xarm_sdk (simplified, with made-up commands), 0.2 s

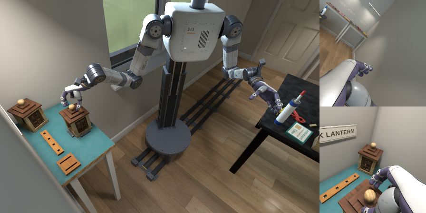R 282 -666 178, 31 -24 -92, -50 -86 5, 51, tips 15 14 124, 23 80 126, 6 79 125, -10 41 62, -22 40 57. L 528 206 319, 69 -71 -13, -72 -69 -1, 96, tips 15 12 123, 21 -106 124, 4 -106 125, -13 -107 122, -28 -104 102. Base. Camera 971 -423 815, -68 21 -70, 22 97 8
right.set_servo_cartesian([281.6, -666.2, 178.2, 176.8, -22.9, -29.0])
right.set_gripper_position(450)
right.move_thumb(14.9, 13.6, 124.4)
right.move_index(23.4, 79.8, 125.6)
right.move_middle(5.9, 79.2, 125.1)
right.move_ring(-9.9, 41.2, 62.2)
right.move_little(-21.6, 39.6, 56.5)
left.set_servo_cartesian([528.2, 206.2, 319.3, -175.7, -82.3, -50.3])
left.set_gripper_position(850)
left.move_thumb(15.0, 12.0, 123.1)
left.move_index(21.1, -105.6, 124.2)
left.move_middle(4.0, -106.2, 125.3)
left.move_ring(-12.6, -106.9, 121.5)
left.move_little(-28.2, -104.4, 102.2)
base.move(0.0, 0.0, 0.0)

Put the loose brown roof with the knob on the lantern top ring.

right.set_servo_cartesian([281.6, -666.2, 182.7, 176.8, -22.9, -29.0])
right.set_gripper_position(452)
right.move_thumb(15.0, 13.7, 124.4)
right.move_index(23.4, 79.9, 125.6)
right.move_middle(5.8, 80.0, 125.4)
right.move_ring(-9.9, 40.7, 64.1)
right.move_little(-20.8, 39.1, 59.5)
